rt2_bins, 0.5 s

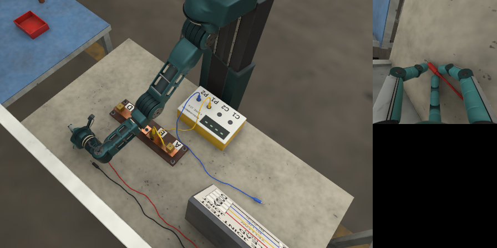R 620 -158 19, 12 -65 -75, -13 74 -66, 23, tips 0 -25 152, 15 8 152, -14 8 152. Base. Camera 624 554 1228, -31 -34 -89, -78 62 4

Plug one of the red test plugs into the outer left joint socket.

0 128 128 128 128 128 128 255 128 128 128 114 120 121 143 119 120 128 128 128
